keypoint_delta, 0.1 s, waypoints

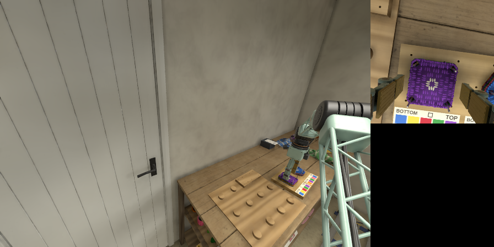R 800 688 758, 0 100 0, 84 0 54, 112. Base. Camera 776, 0 34 94, 100 0 0

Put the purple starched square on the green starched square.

R500410500500500500500500500 B500500500
